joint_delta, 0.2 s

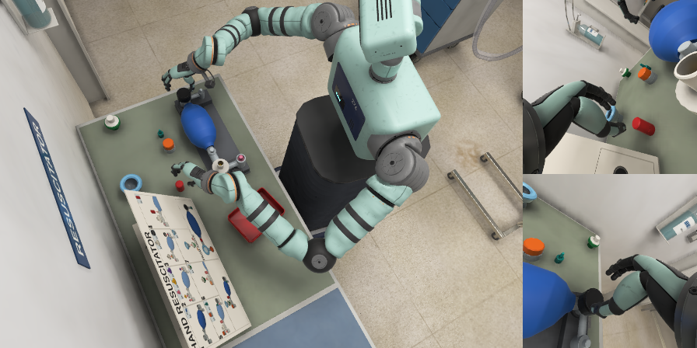R joints 40 49 -21 118 69 -121 101, 527 -270 127, 8 -1 -100, 94 -34 8, 56, tips 12 5 104, 20 74 105, 5 74 105. L joints 53 35 -44 99 50 -52 24, 584 22 99, 41 -18 -89, -56 73 -40, 35, tips 13 -16 105, 20 -63 105, 5 -63 105. Torso joints 236. Base. Camera 576 465 1156, -19 -34 -92, -95 30 8

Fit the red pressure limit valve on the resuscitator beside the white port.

R478523517506448664311501t500500500i500500500m500500500 Lt500500500i500500500m500500500 B500500500
